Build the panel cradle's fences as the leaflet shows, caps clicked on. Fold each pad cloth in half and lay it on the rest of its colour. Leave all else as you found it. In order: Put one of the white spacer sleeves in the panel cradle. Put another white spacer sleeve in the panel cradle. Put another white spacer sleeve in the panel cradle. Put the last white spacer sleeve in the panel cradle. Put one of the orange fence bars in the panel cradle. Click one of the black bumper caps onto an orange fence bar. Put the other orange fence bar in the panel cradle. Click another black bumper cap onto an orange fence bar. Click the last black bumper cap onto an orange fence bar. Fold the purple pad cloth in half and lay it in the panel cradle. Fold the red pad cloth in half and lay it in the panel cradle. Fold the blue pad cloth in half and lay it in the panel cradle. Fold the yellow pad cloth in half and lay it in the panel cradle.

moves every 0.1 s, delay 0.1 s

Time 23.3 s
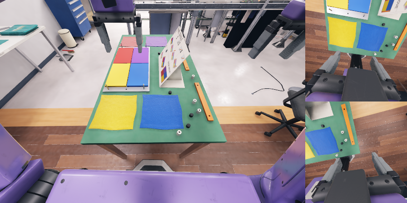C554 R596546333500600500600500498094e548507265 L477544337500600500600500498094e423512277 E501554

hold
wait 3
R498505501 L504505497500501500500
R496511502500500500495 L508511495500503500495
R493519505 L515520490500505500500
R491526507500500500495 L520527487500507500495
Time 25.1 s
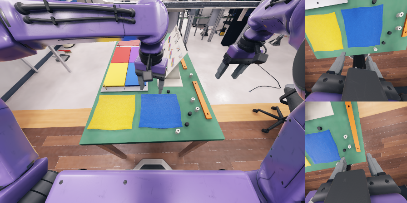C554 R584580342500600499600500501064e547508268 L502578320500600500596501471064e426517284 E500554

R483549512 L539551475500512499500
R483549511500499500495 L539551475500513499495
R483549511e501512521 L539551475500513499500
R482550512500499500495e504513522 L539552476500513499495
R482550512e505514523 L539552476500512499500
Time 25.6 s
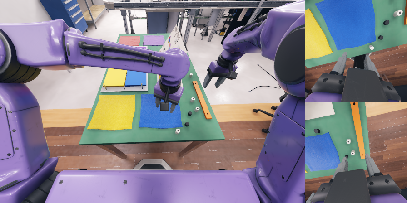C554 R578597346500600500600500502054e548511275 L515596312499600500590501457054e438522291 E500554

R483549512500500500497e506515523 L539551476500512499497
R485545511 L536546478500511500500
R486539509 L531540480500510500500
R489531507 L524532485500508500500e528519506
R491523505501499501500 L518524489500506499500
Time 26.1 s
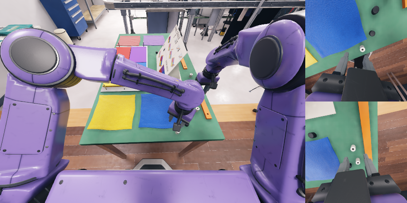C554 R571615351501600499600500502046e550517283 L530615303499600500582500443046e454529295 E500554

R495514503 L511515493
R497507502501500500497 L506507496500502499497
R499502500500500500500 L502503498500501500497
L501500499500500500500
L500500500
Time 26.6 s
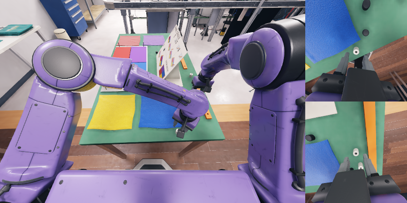C554 R569623352500600500600500503043e550519286 L536623299500600500578500438043e459533297 E500554

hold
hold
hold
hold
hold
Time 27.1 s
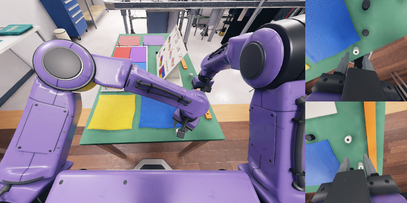C554 R569623352500600500600500503043e550519286 L536623299500600500578500438043e459533297 E500554

hold
R500500501
R498500504 L500501500
R497500509 L500503500
R495501515 L500506500
R493502520 L500508500
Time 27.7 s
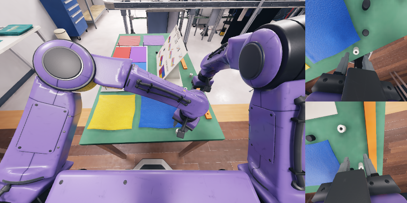C554 R568623353500600500600500503043e550520287 L536623299500600500578500438043e459533297 E500554

R491503525 L500510500
R490504528 L499512500
R491506527 L499514500
R492508523 L500515500
R494510517 L500515500
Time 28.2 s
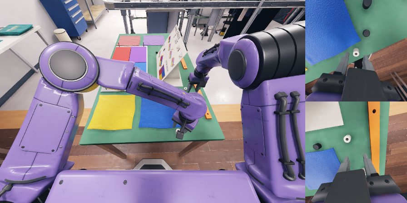C554 R566624361500600499600500503043e550525292 L536626299500600500578500438043e461535297 E500554

R496511510501500500500 L500514500
R498515505 L500514500e503508504
R499519502 L500514500
R499522501 L500513500
R500523501 L500512500
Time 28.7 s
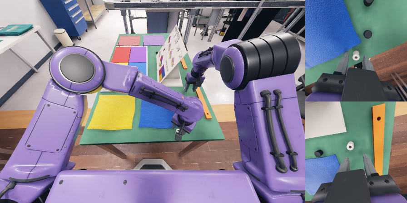C554 R564629367500600500600500503043e551530296 L536633299500600500578500438043e462537298 E500554

R500520500 L500509500
R500516500 L500507499
hold
hold
L500501500
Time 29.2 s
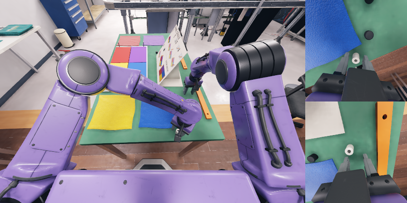C554 R564636367500600500600500503043e551534299 L536636299500600500578500438043e463539299 E500554

hold
hold
L500500500500500500460
L500500500500500500460
L500500500500500500466
hold
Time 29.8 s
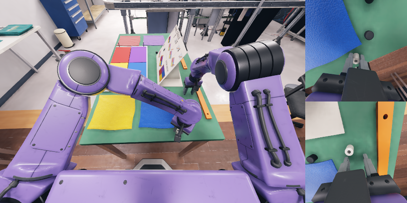C554 R564637367500600500600500503043e551534299 L536637299500600500578500438020e463539299 E500554

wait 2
R497501502
R494501504
R491501508
R491501512
R493500517
R496500519
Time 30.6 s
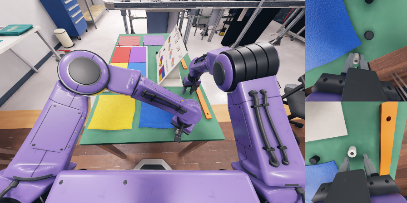C554 R562637368500600500600500503043e550535300 L536637299500600500578500438020e463539299 E500554

R498500518
R499500515
hold
R500500505
hold
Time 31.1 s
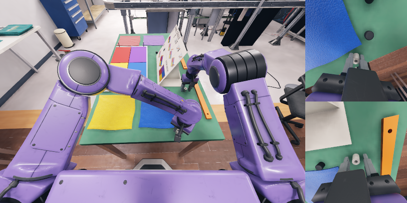C554 R560637375500600500600500503043e551540302 L536637299500600500578500438020e463539299 E500554

hold
hold
R500500500500500500460
R500500500500500500460
R500500500500500500475
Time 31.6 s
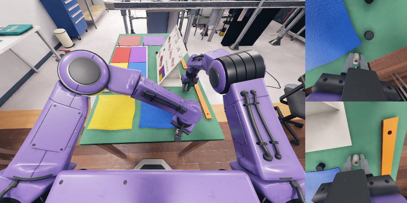C554 R560637376500600500600500503025e552541303 L536637299500600500578500438020e463539299 E500554

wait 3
R500495498 L499493500
R500490497 L499486500
R499483494e495488493 L498475501
R499477491e494483490 L496468501
R499472487 L494465502500499500500
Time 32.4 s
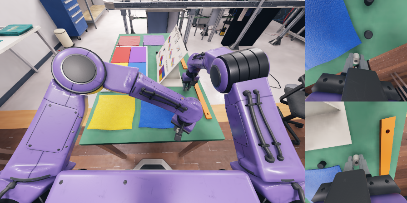C554 R560634375500600500600500503020e551539302 L535632299500600500578500438020e462537298 E500554

R498468485 L490466504500497500500e482484496
R497469482e498473482 L484470506500495500500e477485497
R493472480e501473481 L477474508500493500500
R488475478e501472479 L468477511500492500500
R482476475e502472477 L460480514500491500500
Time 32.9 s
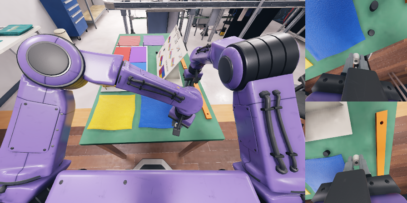C554 R560624369500600501600500503020e549530295 L531621301500600500581500441020e455531297 E500554

R476478473499500500500e500473476 L453481517500491500500
R472479471e500474475 L447484518500491500500
R468481472e496477475 L443485519500491501500
R465483473e496480476 L439487520500491501500
R463486475e496483478 L436488521500491501500
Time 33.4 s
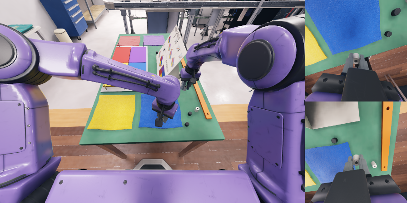C554 R550615358500600500600500503020e549519286 L512614308501600500588500452020e437526295 E500554

R462488477e498486482 L435490522499491501500
R462491481e500490487 L435492522499491500500
R463494485e501494491 L436495522499491501500
R464496488e501497495 L438496521500491501500
R464497490e497499497 L441498520500491501500
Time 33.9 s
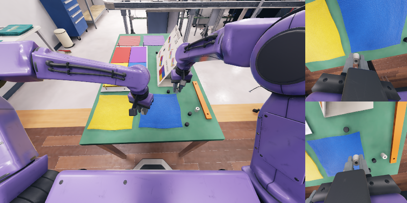C554 R535611351500600500600500503020e548514279 L487610316501600500593499463020e415526289 E500554

R464497491e496500499 L444499519500491501500
R463498492e496501500 L446500518500491501500
R462499492e497502502 L446500518500491501500
R461499493e498503504 L447500519500491501500
R461499493e500505506 L447500519500491500500
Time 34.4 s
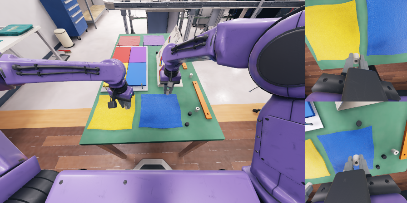C554 R521610347500600500600500503020e547514279 L466610323501600500597499474020e399530282 E500554

R460498493e498506507 L447500519500491500500
R460499493e498507509 L447500518500491500500
R459499494e494508509 L447500518500491501500
R458499494e494510511 L447500518500491501500
R457499495e491512510 L447500519500491501500
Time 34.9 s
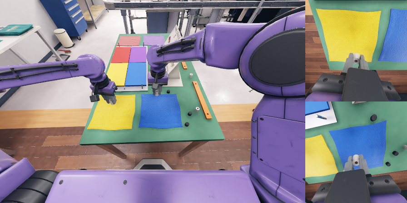C554 R506610345500600500600500503020e546516281 L446610331501600500599499486020e388536274 E500554

R456499495e491514512 L446500518500491501500
R456500495e488515511 L447501518500491501500
R459500496e488515511 L452500516500492501500
R464500496e490515511 L458500515500493501500
R472500498e493513510 L467500512501494500500
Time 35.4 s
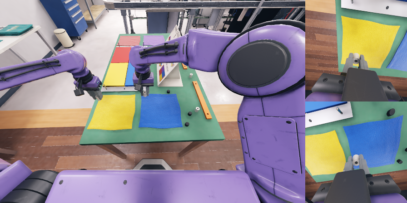C554 R490610343500600500600500503020e542521286 L426610338501600500600499498020e381541269 E500554

R479500498e495511508 L475500509
R487500499e497507505 L485500505500497500500
hold
hold
hold
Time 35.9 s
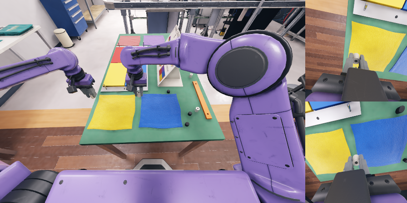C554 R483610342500600500600500503020e540525288 L418610340501600500600499502020e379544267 E500554

hold
hold
Re508503507
Re512506511
L500500500
hold
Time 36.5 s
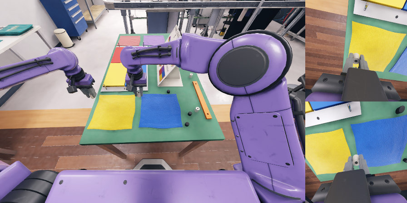C554 R483610342500600500600500503020e541526290 L418610340501600500600499503020e379544267 E500554

hold
hold
R500499500
hold
hold
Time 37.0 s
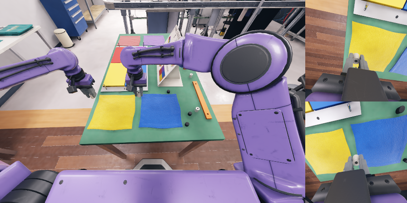C554 R483610343500600500600500503020e543527291 L418610340501600500600499503020e379544267 E500554

B501500500
B510500500
B524500500
B541500500
B553500500
B559500500
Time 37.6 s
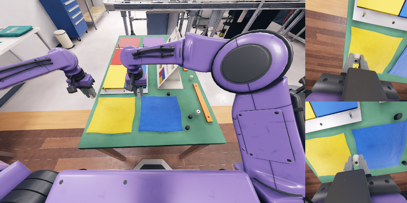C554 R483609343500600501600500503020e543527293 L418610341500600500600499503020e379544269 E500554

B559500500
B553500500
B542500500
B527500500
hold
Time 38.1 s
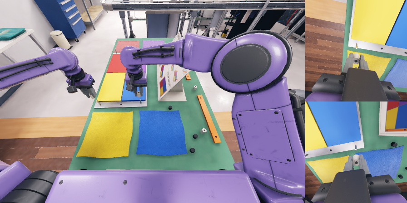C555 R483610342500600499600500503020e543527290 L418610340501600499600500503020e379544266 E500554

hold
L500497496
L500498498501500500500
hold
hold
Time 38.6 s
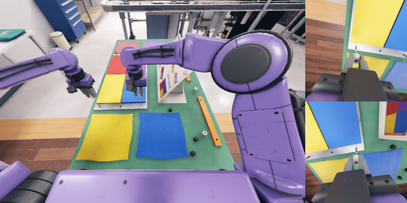C554 R482609343500600500600500503020e543527292 L418610341500600500600500503020e379544268 E500554

hold
hold
hold
hold
R500503499 L500503499
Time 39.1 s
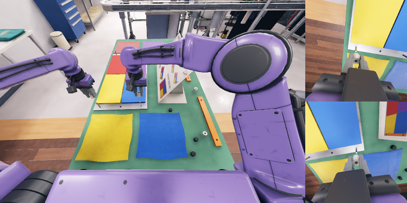C554 R483609343500600500600500503020e543527292 L418610341501600500600499503020e379544267 E500554

R500507497 L500506497
R501512495 L500511495
R501516495 L501515495
R501520496 L501519496
R501521497 L500520498
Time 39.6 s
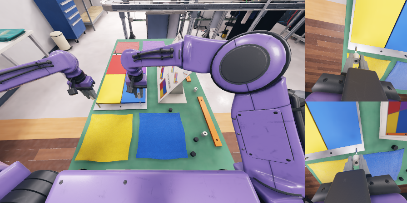C554 R483612342500600500600500503020e543527291 L418613339501600500600499503020e378545266 E500554

R500519498 L500518498
R500515498 L500514499
R500510499
L500504500
hold
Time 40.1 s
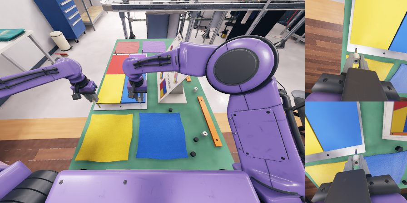C554 R483619341500600500600500503020e542529292 L418619339501600500600499503020e378547267 E500554

hold
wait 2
R500502500 L501502499500500501500
R500504500501500500500 L501504499
R500506499 L501506499
R500507499 L500507500
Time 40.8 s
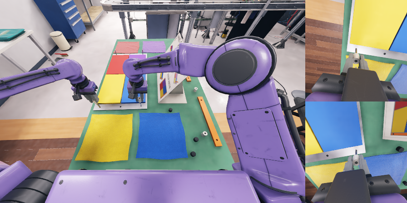C554 R483620341500600500600500503020e541529293 L418620339500600500600500503020e378547267 E500554

R500507500 L500508500
R500507500 L500508500
R500507500 L500508500
R500507500 L500507500
R500508500 L500507500
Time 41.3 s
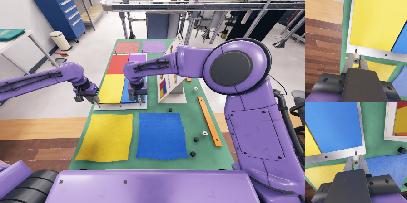C554 R483623341500600501600500503020e541530293 L418623339500600500600500503020e378547268 E500554

R500508500 L500507500
R500508500 L500508500
R501507500 L500508500
R501507500 L500508500e499505502
R501507500 L501507500e499505502
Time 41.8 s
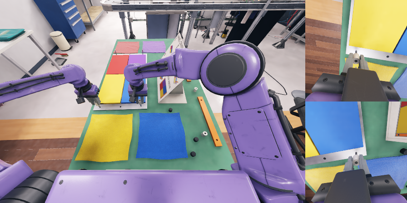C554 R483626341500600501600500503020e540531294 L418626339500600500600500503020e378548268 E500554

R500508500 L501507500
R500508500 L500508499
R500508500 L500508500
R500508499 L500508500
R500508499e503506505 L500507500
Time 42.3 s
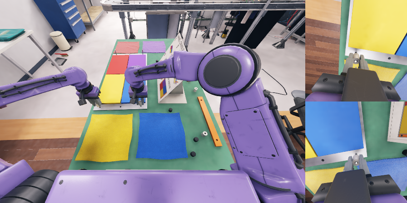C554 R483629341500600501600500503020e539532294 L418629339500600500600500503020e378549269 E500554

R500508499e505507506 L500507500
R500507500e506508508 L500508500
R500507500e505508507 L500508500
R500507500 L500508499
R500507500 L500507499
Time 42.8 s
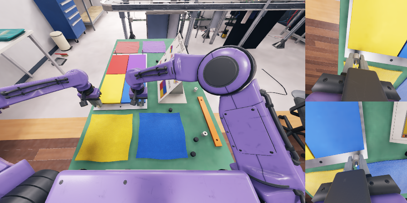C554 R483632341500600501600500503020e541535296 L418632339500600500600500503020e378550270 E500554

R500505500 L500505499
L500503500
hold
hold
hold
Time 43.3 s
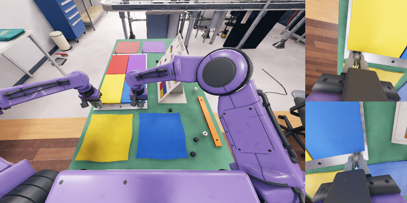C554 R483634341500600501600500503020e541536297 L418634339500600500600500503020e378551270 E500554

R500500500500500500524 L500500500500500500524
hold
hold
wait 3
R501493500 L501496500
R501485500 L501492500
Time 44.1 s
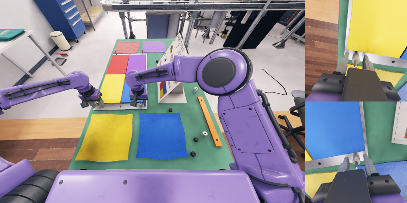C554 R483634341500600501600500503044e541536297 L418634339500600500600500503044e378551270 E500554

R501473500 L501486500
R500465499 L500482499
R501462499 L500477499
R502465498 L500473499
R508473492 L500472500
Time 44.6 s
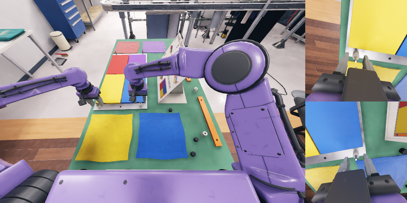C554 R483623341500600501600500503044e542532295 L418628339500600500600500503044e378549269 E500554

R517480485 L501474500e500494495
R530487474 L503476499e500495496
R540490467e538470482 L506478497
R550492461 L510480494
R555494460 L515481490
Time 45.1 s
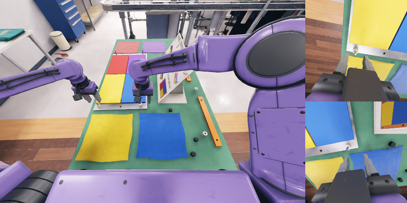C554 R492616333500600501600500503044e550523290 L419618338500600500600500503044e378547267 E500554

R558496465 L521482488
R558498472 L525484485
R557499481e545488481 L528486484
R555500489e544494484 L529488484
R555501495 L529490484
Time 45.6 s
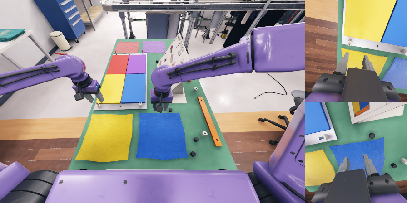C554 R511615322500600501600500503044e567513280 L426613334500600500600500503044e379543266 E500554

R556502498 L528492485
R557503499 L527494486500503500500
R558503500 L526496486499506500500e506493505
R559504500 L525497487499508500500
R558504501e542508483 L525498488499509500500
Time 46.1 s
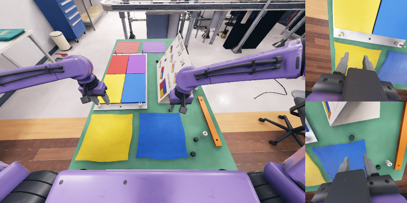C554 R532615321500600501600500503044e584512274 L436609328499600500600501500044e382538267 E500554

R557504501 L525498488500509500500
R555504502 L526498488500509500500
R554504503 L526498488500509499500
R551504505 L526498488500510499500
R550504512e527514489 L526498488500509499500
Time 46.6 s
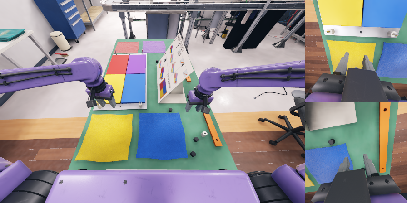C554 R556617322499600501600501503044e599516267 L447609323499600500599501487044e385535269 E500554

R550504521e524517496 L526498488500510500500
R548505532e519519506 L527498488500509500500
R545506541e512519514 L527498489500509500500
R538506547e505518522 L527499489500509500500
R529505549e499517528 L527499489500509500500
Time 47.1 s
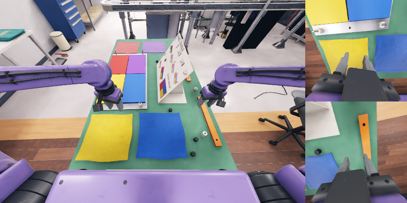C554 R574619332500600500600500503044e608522266 L457608319499600500597501475044e389532273 E500554

R518505549e493516532 L527499489499509499500
R509505549 L528499489499509499500
R502505550 L528499489500510499500e516495513
R498505552 L529499489500510500500e517495513
R497505554 L529499489500510500500
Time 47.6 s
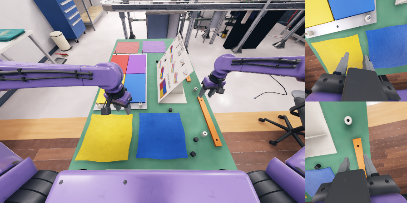C554 R581621350500600500600500503044e605528277 L468607314500600500593500463044e396529277 E500554

R496505555 L529500489500509500500
R496505552 L527500490500508499500
R495505547 L523500491500507499500
R495504538 L518500493500506499500
R495503529 L514499495
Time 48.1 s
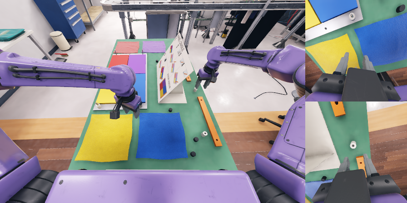C554 R580623370500600500600500503044e596536292 L478607310500600500588500453044e403526282 E500554

R496501519 L509500496
R498500510500500500500 L505500498499501500500
hold
hold
R499500500
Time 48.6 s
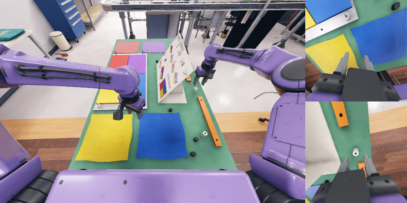C554 R579623376500600500600500503044e592541297 L481607309500600499587500451044e406525283 E500554

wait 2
R500504500
R499509500
R499517500
R499523500
R499527500
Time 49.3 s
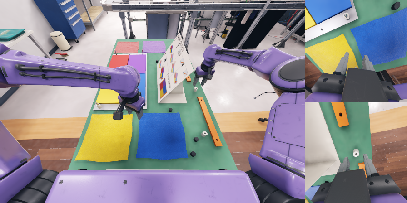C554 R579624376500600500600500503044e591542298 L481607309500600499587500450044e406525283 E500554

R499528500e503514505
R500525500e503514505
R500519500e503511503
R501512500e501506501
R500506500e500503501
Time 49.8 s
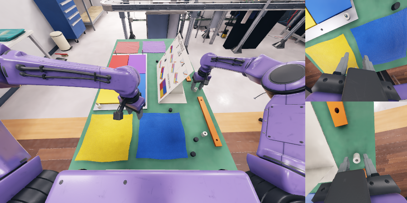C554 R579635376500600500600500503044e592547300 L481607309500600499587500451044e406526283 E500554

Re500501500
hold
hold
R500500500500500501460
R500500500500500501460
R500500500500500500464
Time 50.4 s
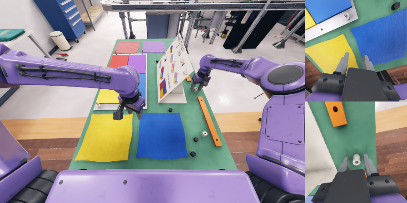C554 R579637376500600500600500503036e592548300 L481607309500600499587500451044e406525283 E500554

hold
hold
hold
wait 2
R500494500
R501487499
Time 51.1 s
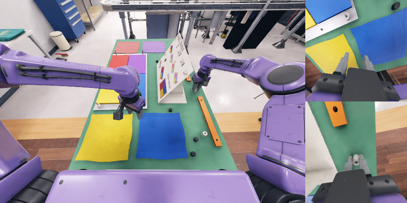C554 R579637376500600500600500503021e592548300 L481607309500600499587500451044e406525283 E500554

R501477498
R502469496
R502464492
R502463486
R502466475
